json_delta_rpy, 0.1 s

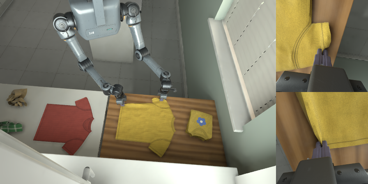R 494 15 802, 7 14 -99, 89 -45 0, 5. L 558 335 801, 0 -1 -100, -89 45 0, 4. Base. Camera 1164 -182 2093, -48 23 -84, 36 93 5

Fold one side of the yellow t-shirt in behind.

{"right": {"position": {"x": -6.6, "y": -0.4, "z": 0.8}, "rotation": {"roll": 0.5, "pitch": 0.1, "yaw": 0.5}, "grip": 0.07}, "left": {"position": {"x": -6.4, "y": -0.6, "z": 1.2}, "rotation": {"roll": 0.4, "pitch": 0.0, "yaw": 0.0}, "grip": 0.00}}
